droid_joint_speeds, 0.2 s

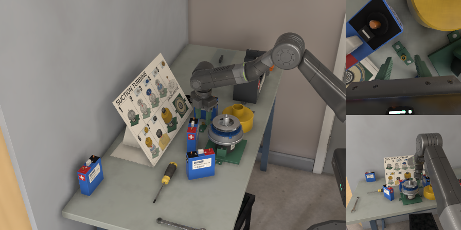R joints 15 61 49 0 69 -62, 693 -241 46, 0 0 -100, -72 69 0, 49. Torso joints 416. Camera 635 1287 1129, 10 -82 -57, -99 -10 -3

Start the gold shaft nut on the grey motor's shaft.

[-0.01, 0.04, 0.04, 0.00, -0.08, 0.01, 0.68, 0.000]
